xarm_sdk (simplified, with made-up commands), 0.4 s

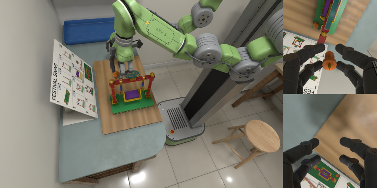R 587 -351 118, 32 -10 -94, -60 75 -28, 35, tips 18 -26 146, 18 25 147, -18 26 147, -18 -26 147. L 601 33 333, 15 5 -99, -33 94 0, 17, tips 18 17 147, 18 -16 146, -18 -20 147, -18 19 147. Base. Camera 658 455 813, -21 -51 -84, -96 26 8
right.set_servo_cartesian([586.8, -351.5, 118.5, -163.3, 10.7, -138.3])
right.set_gripper_position(238)
right.move_thumb(18.3, -25.8, 146.4)
right.move_index(18.4, 25.5, 146.8)
right.move_middle(-18.4, 25.5, 146.6)
right.move_ring(-18.4, -25.9, 146.5)
left.set_servo_cartesian([601.0, 33.5, 332.8, -179.8, 8.8, -160.8])
left.set_gripper_position(114)
left.move_thumb(18.4, 16.8, 146.8)
left.move_index(18.4, -16.1, 146.4)
left.move_middle(-18.4, -19.6, 147.4)
left.move_ring(-18.4, 19.1, 147.2)
base.move(0.0, 0.0, 0.0)

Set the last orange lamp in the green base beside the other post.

right.set_servo_cartesian([587.5, -351.5, 119.0, -163.3, 10.8, -138.3])
right.move_thumb(18.3, -25.9, 146.3)
right.move_index(18.4, 25.5, 147.0)
right.move_middle(-18.4, 25.8, 146.5)
right.move_ring(-18.4, -25.7, 146.4)
left.set_servo_cartesian([563.8, -54.0, 314.2, -179.9, 8.6, -142.1])
left.set_gripper_position(116)
left.move_index(18.4, -16.3, 146.1)
left.move_middle(-18.4, -2.6, 141.3)
left.move_ring(-18.4, 3.2, 141.1)
base.move(0.0, -0.1, 0.0)
